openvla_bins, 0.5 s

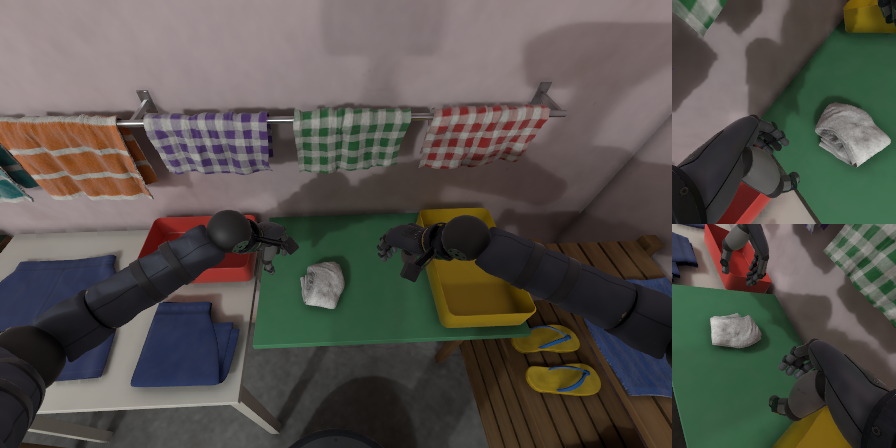R 132 90 687, 0 64 77, -61 -61 51, 41, tips 15 19 124, 21 74 126, 4 75 126, -13 75 121, -27 78 109. L -140 85 723, -1 72 70, -27 67 -69, 43, tips 15 -18 124, 21 -76 125, 4 -76 125, -13 -77 122, -27 -79 109. Base. Head 0 50. Camera 1534, 0 -64 -77

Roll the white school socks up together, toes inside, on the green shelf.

156 143 126 127 99 95 114 128 127 128 128 129 128 128 129 128 128 129 128 128 128 128 185 125 150 106 89 87 114 128 128 128 128 128 128 128 128 128 127 129 128 128 128 128 128 128 128 128 128
